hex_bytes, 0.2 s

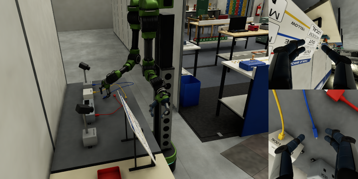R -312 853 1736, -23 96 16, 78 28 -56, 55, tips 0 -32 146, 12 41 148, -12 39 149. L 116 670 1061, -35 58 -74, 90 0 -43, 44, tips 0 31 145, 12 -30 146, -12 -30 147. Base. Camera 899, -1 42 91, 100 3 0

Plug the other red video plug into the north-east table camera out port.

8087BD7237FA80C819A118008008008007BA7F38007D07F5800800800800800800A6A800800800800800800800800800800800800
